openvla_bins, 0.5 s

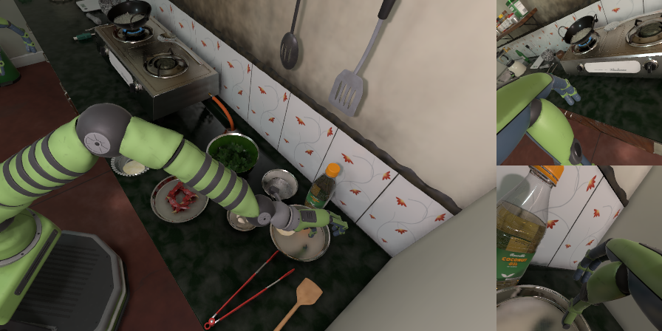R 221 198 776, 42 56 71, 91 -25 -34, 56, tips 15 5 146, 23 76 144, 6 77 144. L -723 -330 814, -7 62 78, -12 77 -62, 118, tips 15 27 141, 23 -110 144, 6 -110 144. Camera 780, 7 -62 -78

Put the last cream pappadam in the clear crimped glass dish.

132 129 129 127 130 129 121 128 128 128 128 128 128 128 128 128 128 128 128 128 128 128 255 128 128 128 128 128 128 128 128 128
